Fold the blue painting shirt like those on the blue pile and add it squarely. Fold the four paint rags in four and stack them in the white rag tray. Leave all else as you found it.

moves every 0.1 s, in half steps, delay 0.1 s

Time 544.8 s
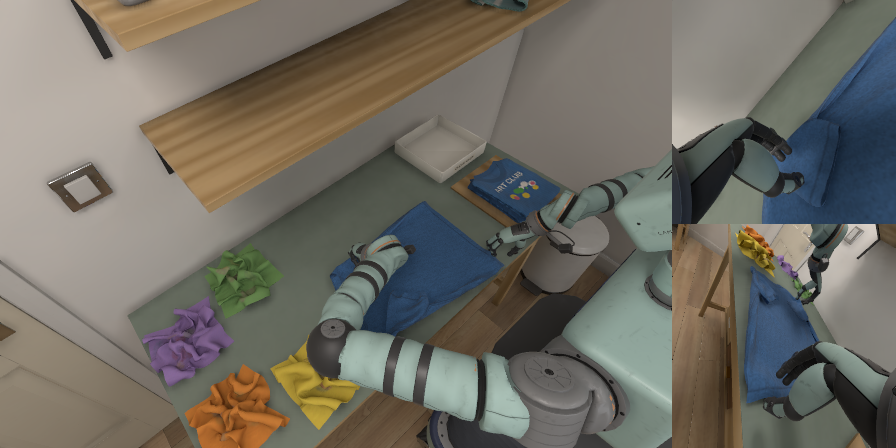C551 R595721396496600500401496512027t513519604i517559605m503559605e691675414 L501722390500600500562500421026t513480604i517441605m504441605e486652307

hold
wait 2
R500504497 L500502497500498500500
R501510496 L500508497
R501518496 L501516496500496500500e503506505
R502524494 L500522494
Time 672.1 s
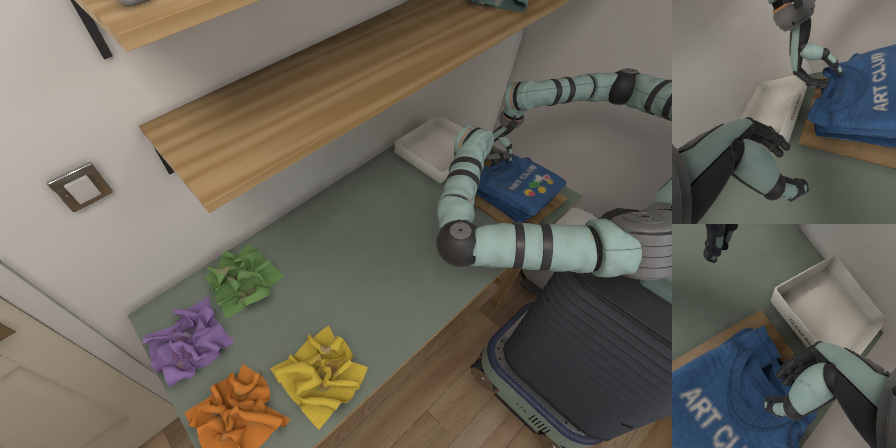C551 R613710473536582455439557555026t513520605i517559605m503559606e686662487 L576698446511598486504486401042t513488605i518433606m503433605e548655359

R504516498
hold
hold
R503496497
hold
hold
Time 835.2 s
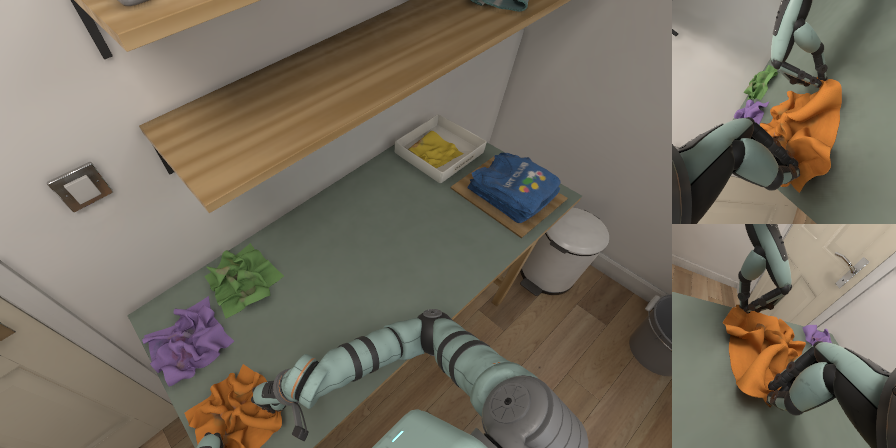C551 R447721302499600495402500520000t512527605i519537604m503539604e536695331 L423721280500600500514500401000t513470604i517463603m504461606e386629217

R506474508503502500500 L496474507
R510464513503504500500 L497464510
R513454519501504498500e499490510 L497454513e512456502
R518446523503504500500e499470526 L500446516
R519442524504504498500e500458534 L503442515
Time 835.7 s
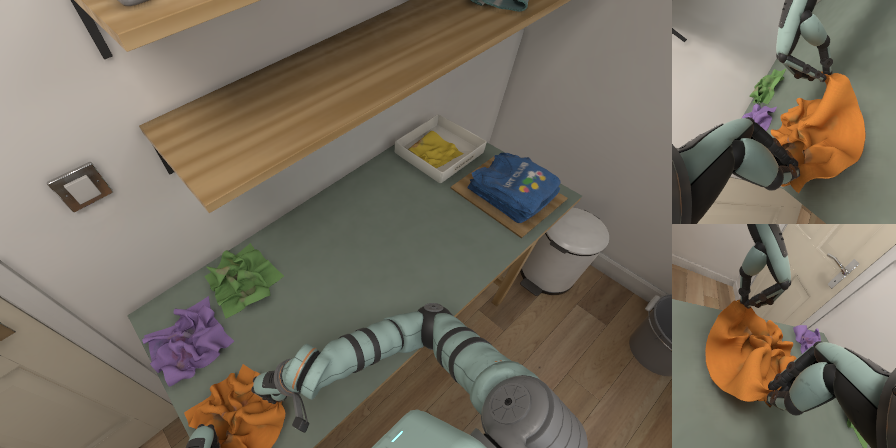C551 R450711307499600497403500523000t512527605i519537604m503539604e536691335 L422711283500600500514500401000t513470604i517463603m504461606e389619217

R521442525504506498500 L506440515
R522442526503506500500 L510440513
R525444526503504500500 L512444510
R527446527 L515444510500496500500
R528448529 L521444510500494500500e514472499
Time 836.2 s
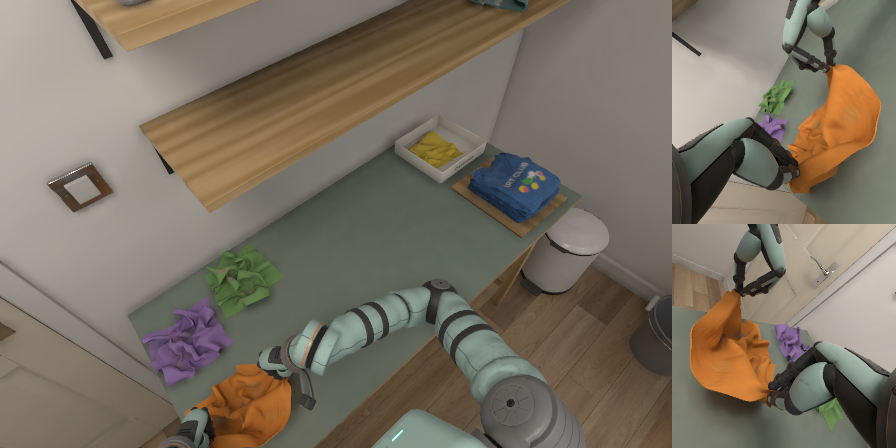C551 R456696315499600500404499527000t512527605i519537604m503539604e539680343 L424696287500600500516500401000t513470604i517463603m504461606e394606216

R530448530 L528446510500494500500
R532448530 L534446510500494500500
R534450531 L536446510500494500500
R535452532 L539450509500494500500
R535452532e534470513 L541452511500494500500
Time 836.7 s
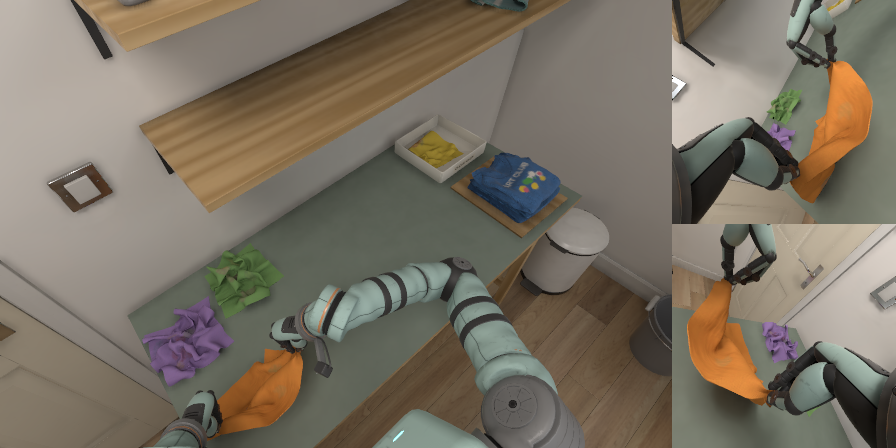C551 R464683324499600500404500527000t512527605i519537604m503539604e548669348 L433682290500600500521500402000t513470604i517463603m504461606e400596217

R538454532e536474510 L542454512500494500500
R540458531e538474508 L542458512500494500500
R541460529e540474505 L545462512500494500500
R542462530501498498500e543476502 L545464512500494500500
R544464532501496498500 L546464510500494500500
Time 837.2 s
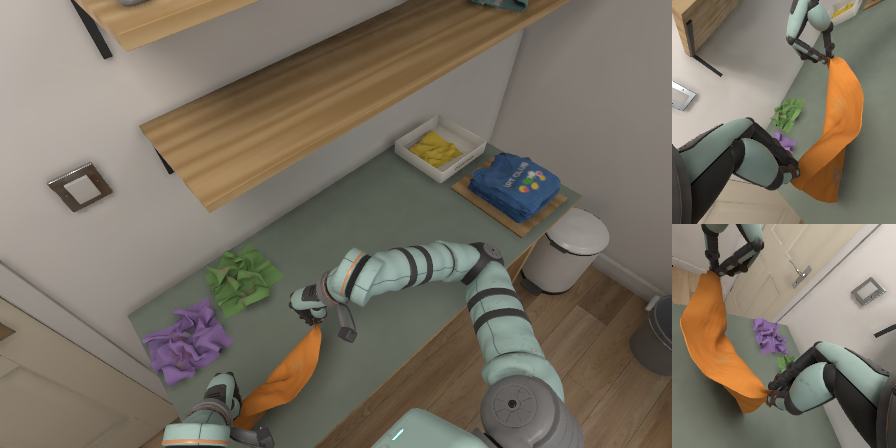C551 R475672333500600500404500526000t512527605i519537604m503539604e559661350 L445671294500600500527500404000t513470604i517463603m504461606e411586223

R544466532 L549466510500492500500
R547466531500498500500 L551468511500492500500
R547468531500496500500 L552472512500494500500
R545472530e539492491 L551476511501494498500
R541476526500498500500 L545480509501494498500
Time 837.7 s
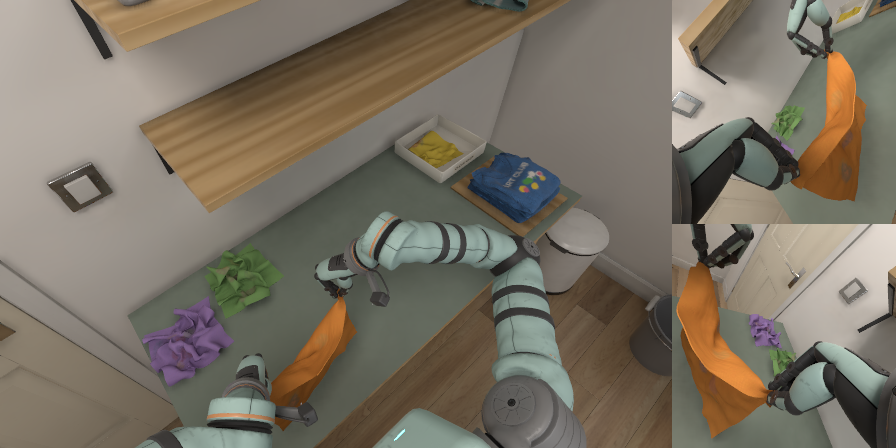C551 R488663343500600500403500523000t512527605i519537604m503539604e573656349 L459663298500600500534500406000t513470604i517464603m504461606e424578230

R530482520 L535484505500496500500e523496519
R521486512501498498500 L524488502500498500500e509502518
R509490505 L511494499e503504513
L503496497e500504506
Le497504503
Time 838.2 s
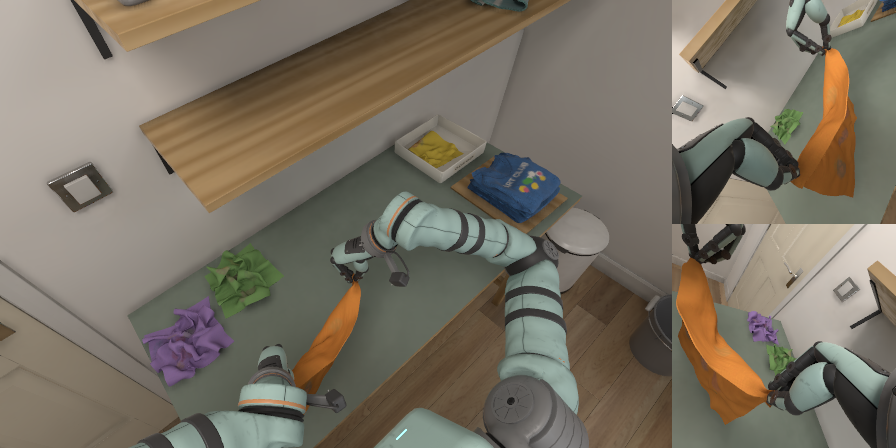C551 R493661346500600500402500522000t512527605i519537604m503539604e578655348 L465661299500600500536500407000t512470604i517464603m504461606e428577233

hold
hold
hold
R498498496 L498498496
hold
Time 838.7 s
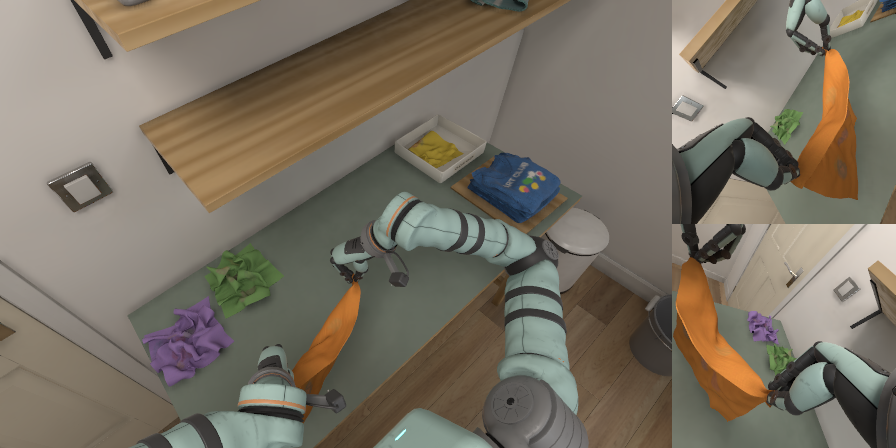C551 R493661346500600500402500522000t512527605i519537604m503539604e577655348 L465661299500600500536500407000t512470604i517464603m504461606e427577233

hold
L498496496
hold
hold
L500498497
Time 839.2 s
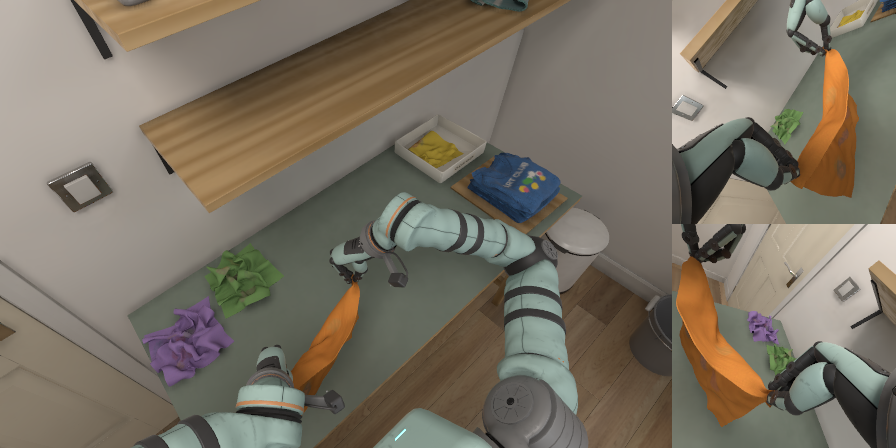C551 R492661346500600500402500522000t512527605i519537604m503539604e577655348 L464661299500600500536500407000t512470604i517464603m504461606e427577232

hold
hold
hold
hold
hold
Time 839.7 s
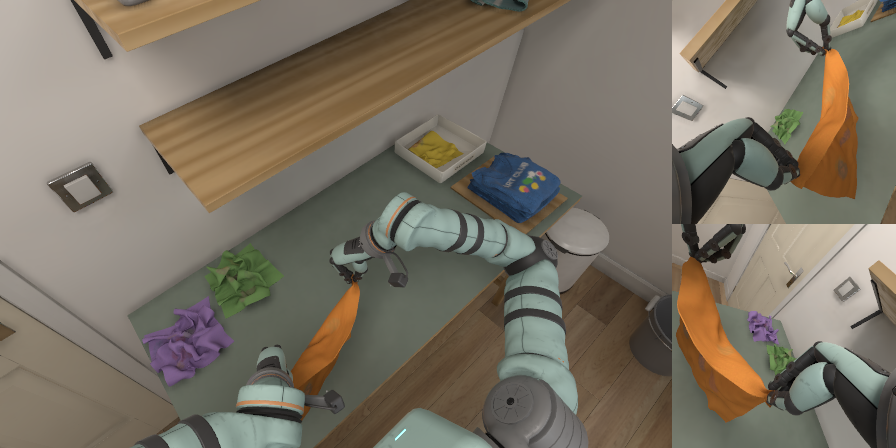C551 R492661346500600500402500522000t512527605i519537604m503539604e577655348 L464661299500600500536500407000t512470604i517464603m504461606e427577232

hold
hold
hold
hold
hold
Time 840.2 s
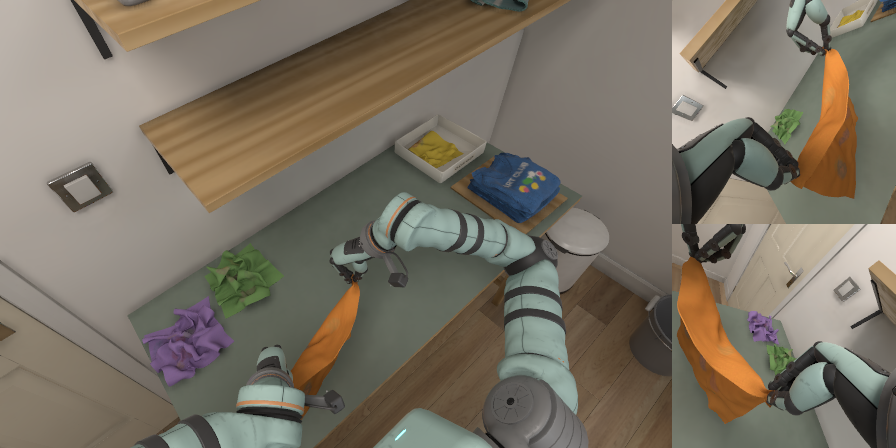C551 R492661346500600500402500522000t512527605i519537604m503539604e577655348 L464661299500600500536500407000t512470604i517464603m504461606e427577232

hold
R500498497 L500498497
R500504500 L500506497500498500500
R502512504 L498514499
R501520511500498500500 L497522500
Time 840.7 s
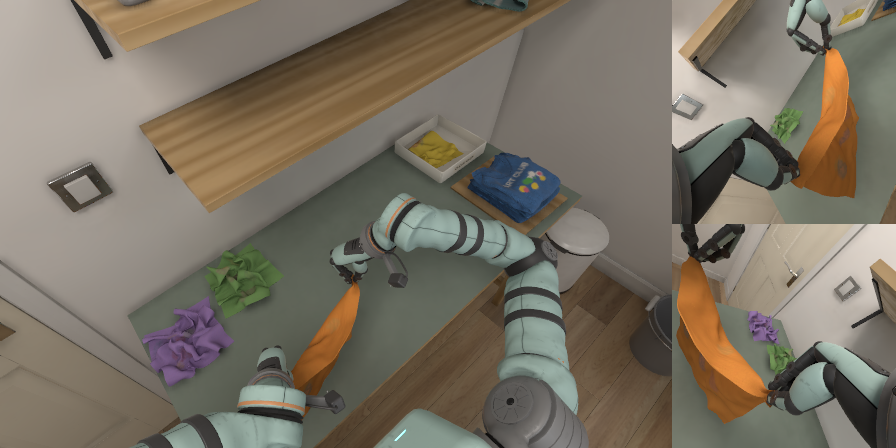C551 R493663347500600500402500522000t512527605i519537604m503539604e578657347 L464663299500600500536500407000t512470604i517464603m504461606e428578234

R498526514 L493528502500498500500
R493526515500498500500 L489530504
R486526517 L486528507502498501500
R479522516e475532502 L478524510
R472520515500498500500 L470520514500498500500
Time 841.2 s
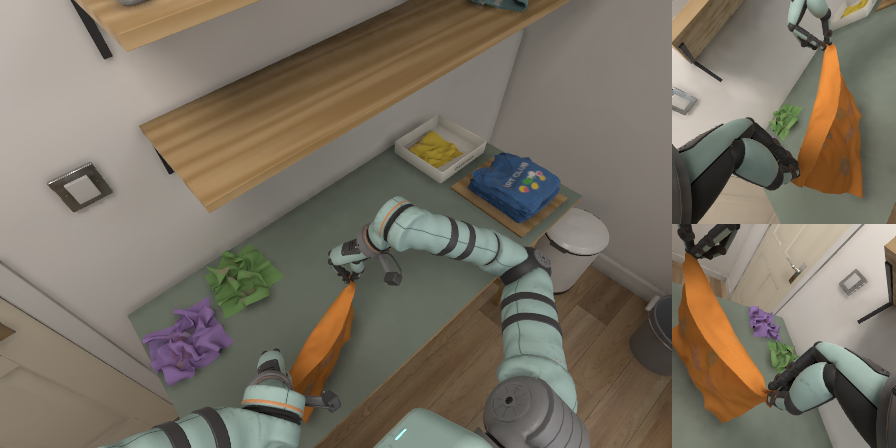C551 R490671352500600499402500520000t512527605i519537604m503539604e575664347 L461671302499600500538500407000t512470604i517464603m504461606e426582239

R466518516 L463518516
R463516516503498500500 L463518516
R464516514 L466518516503498500500
R467518514 L469520516
R467520514 L470522514
